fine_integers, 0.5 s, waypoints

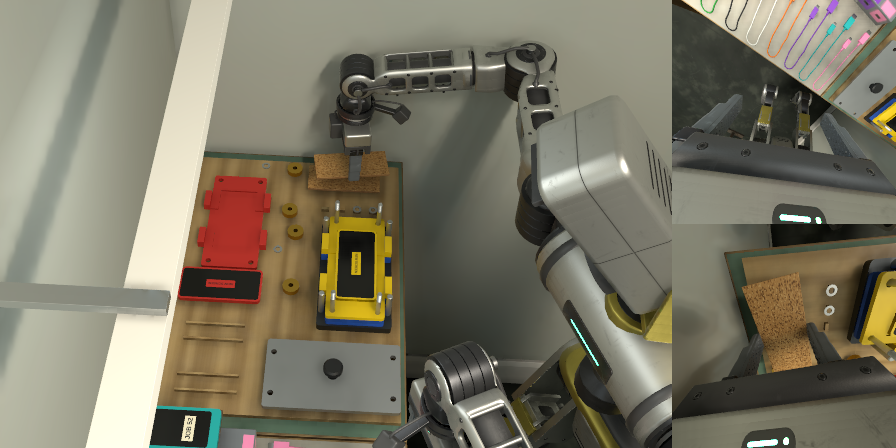R 210 -612 892, 0 0 -100, 20 98 0, 61. L 347 75 1076, 0 0 -100, 0 -100 0, 110. Base. Camera 655 486 2103, -23 -60 -76, -95 31 4
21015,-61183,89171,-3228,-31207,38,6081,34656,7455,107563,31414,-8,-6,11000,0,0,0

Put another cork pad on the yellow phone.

22255,-57091,94157,2508,-31260,61,5081,34663,7456,107575,31412,-8,-4,11000,-3,-2,4
